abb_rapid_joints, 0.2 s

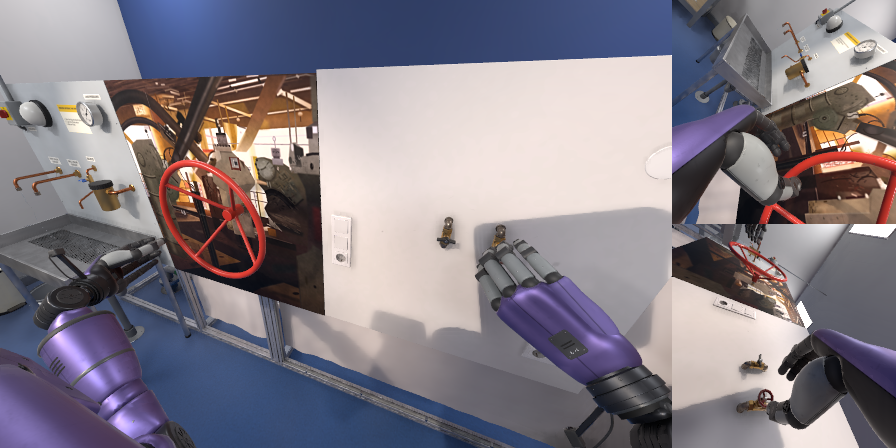R joints 38 57 -58 135 -51 -30 38, 726 -177 1172, 100 8 -2, -6 88 47, 67, tips 26 35 217, 37 128 219, 7 128 219, -22 129 213, -49 132 191. L joints 20 9 69 107 43 -62 60, 622 976 1057, 99 -14 4, -14 -93 34, 66, tips 26 -36 217, 37 -128 219, 7 -128 219, -22 -129 213, -48 -133 191. Torso joints 493. Camera 131 35 1558, 82 33 -47, 37 -93 0
T_ROB_R: MoveAbsJ [37.8,57.5,-57.9,134.8,-50.6,-30.3,37.7], vmax, fine, tool0;
T_ROB_R: g_MoveTo 66.7;
T_ROB_R: Set_thumb [26.4,35.4,217.4];
T_ROB_R: Set_index [36.6,128.2,219.3];
T_ROB_R: Set_middle [7.1,128.4,219.1];
T_ROB_R: Set_ring [-21.8,129.1,212.8];
T_ROB_R: Set_little [-48.5,132.3,191.5];
T_ROB_L: MoveAbsJ [19.6,8.9,69.3,107.4,42.9,-62.4,59.9], vmax, fine, tool0;
T_ROB_L: g_MoveTo 66.2;
T_ROB_L: Set_thumb [26.2,-35.9,217.2];
T_ROB_L: Set_index [36.6,-128.3,219.0];
T_ROB_L: Set_middle [7.3,-128.3,218.8];
T_ROB_L: Set_ring [-21.7,-129.5,212.8];
T_ROB_L: Set_little [-48.2,-132.9,191.4];
Set_torso [492.6];

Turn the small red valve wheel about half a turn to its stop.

T_ROB_R: MoveAbsJ [35.9,54.7,-58.6,135.0,-52.5,-35.7,35.2], vmax, fine, tool0;
T_ROB_R: g_MoveTo 66.2;
T_ROB_R: Set_thumb [26.6,35.9,218.1];
T_ROB_R: Set_index [36.6,127.7,219.9];
T_ROB_R: Set_middle [7.1,128.6,219.7];
T_ROB_R: Set_little [-48.5,132.1,191.5];
T_ROB_L: MoveAbsJ [20.0,8.9,69.4,106.7,42.1,-62.4,60.6], vmax, fine, tool0;
T_ROB_L: g_MoveTo 66.5;
T_ROB_L: Set_thumb [26.7,-35.5,217.1];
T_ROB_L: Set_middle [7.3,-128.4,218.8];
T_ROB_L: Set_ring [-21.7,-129.3,212.8];
T_ROB_L: Set_little [-48.1,-132.7,191.4];
Set_torso [493.5];
